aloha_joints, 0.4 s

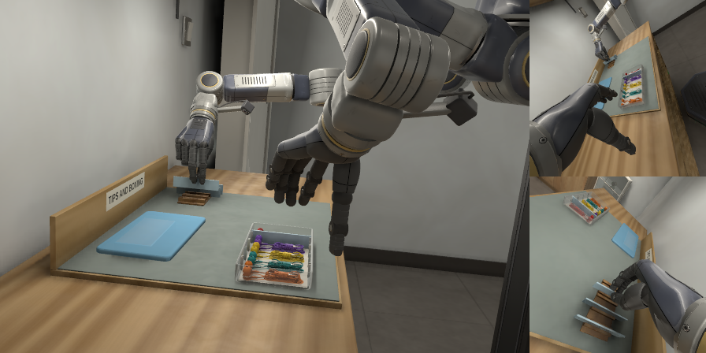R joints 24 78 -84 38 121 -77 -84, 614 -124 64, 0 10 -99, 0 99 10, 0, tips 14 41 124, 24 53 125, 6 54 125, -10 42 57, -22 41 52. L joints 16 108 113 91 -96 -115 -164, 349 393 145, 8 -18 -98, -40 89 -20, 96, tips 15 12 123, 21 -106 124, 4 -106 125, -13 -107 122, -28 -104 102. Torso joints 506. Base. Camera 359 977 313, 9 -97 -21, -99 -11 8
[0.271, 1.877, 1.968, 1.581, -1.674, -2.011, -2.869, 1.00, 0.015, 0.012, 0.123, 0.021, -0.106, 0.124, 0.004, -0.106, 0.125, -0.013, -0.107, 0.122, -0.028, -0.104, 0.102, 0.419, 1.369, -1.462, 0.656, 2.110, -1.341, -1.463, 0.00, 0.014, 0.041, 0.124, 0.024, 0.053, 0.125, 0.006, 0.054, 0.125, -0.010, 0.042, 0.057, -0.022, 0.041, 0.052, 0.506, 0.000, 0.000, 0.000]

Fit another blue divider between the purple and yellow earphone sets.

[0.271, 1.877, 1.968, 1.581, -1.674, -2.011, -2.869, 1.00, 0.015, 0.012, 0.123, 0.021, -0.106, 0.124, 0.004, -0.106, 0.125, -0.013, -0.107, 0.122, -0.028, -0.104, 0.102, 0.421, 1.383, -1.453, 0.663, 2.109, -1.353, -1.449, 0.00, 0.017, 0.057, 0.118, 0.022, 0.044, 0.122, 0.006, 0.047, 0.121, -0.010, 0.042, 0.056, -0.021, 0.041, 0.052, 0.506, 0.000, 0.000, 0.000]
